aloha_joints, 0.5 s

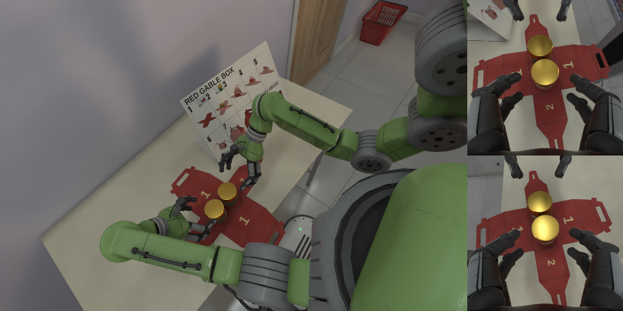R joints -14 -21 31 103 74 -116 72, 402 29 120, 11 62 -78, 98 -18 0, 78, tips 19 -47 147, 18 47 147, -18 47 146, -18 -47 147. L joints 22 -25 84 33 95 -148 34, 420 195 118, -12 -62 -78, -98 19 0, 78, tips 19 47 146, 18 -47 147, -18 -46 147, -18 47 147. Torso joints 756. Base. Camera 162 263 791, 37 -37 -85, -81 -57 -10
[0.391, -0.437, 1.474, 0.584, 1.653, -2.579, 0.601, 0.61, 0.019, 0.047, 0.146, 0.018, -0.047, 0.147, -0.018, -0.046, 0.147, -0.018, 0.047, 0.147, -0.238, -0.358, 0.546, 1.796, 1.293, -2.028, 1.251, 0.62, 0.019, -0.047, 0.147, 0.018, 0.047, 0.147, -0.018, 0.047, 0.146, -0.018, -0.047, 0.147, 0.756, 0.000, 0.000, 0.000]

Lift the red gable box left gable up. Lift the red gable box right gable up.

[0.447, -0.470, 1.472, 0.647, 1.574, -2.550, 0.594, 0.41, 0.019, 0.032, 0.132, 0.018, -0.033, 0.132, -0.018, -0.032, 0.131, -0.018, 0.032, 0.132, -0.178, -0.353, 0.584, 1.763, 1.339, -2.168, 1.247, 0.41, 0.019, -0.034, 0.133, 0.018, 0.032, 0.131, -0.018, 0.032, 0.131, -0.018, -0.032, 0.131, 0.756, 0.000, 0.000, 0.000]
